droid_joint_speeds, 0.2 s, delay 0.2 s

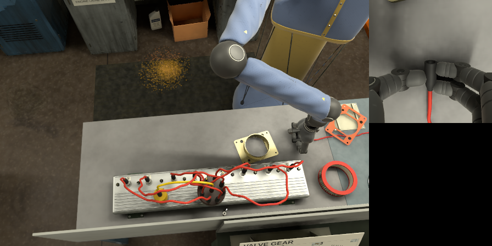R joints 92 8 -115 108 -66 -6 -14, 596 108 7, -1 0 -100, -93 -37 1, 9, tips 0 -17 157, 15 15 159, -15 14 159. Torso joints 763. Base. Camera 1238 -183 1350, -38 -17 -91, -34 94 -3

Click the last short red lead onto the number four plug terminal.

[-0.05, -0.11, 0.10, -0.23, -0.11, 0.04, 0.53, 1.00, 0.000, 0.000, 0.000, 0.000, 0.000, 0.000, 0.000, 0.000, 0.000, 0.000, 0.000, 0.000, 0.00]
